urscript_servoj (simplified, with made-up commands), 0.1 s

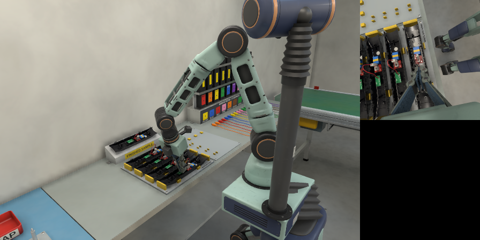R joints -31 15 1 129 -27 47 140, 349 87 842, 5 -36 -93, -100 -5 -4, 0. Torso joints 255. Base. Camera -306 800 1448, 63 -68 -37, -74 -67 -3
servoj([-0.5330, 0.2692, 0.0155, 2.2562, -0.4715, 0.8273, 2.4366])
rq_move(255)
set_torso([0.255])
set_base([0.000, 0.000, 0.0000])

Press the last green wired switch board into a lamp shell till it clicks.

servoj([-0.5292, 0.3024, 0.0083, 2.2630, -0.4829, 0.7934, 2.4463])
set_torso([0.254])
set_base([0.000, 0.000, -0.0002])
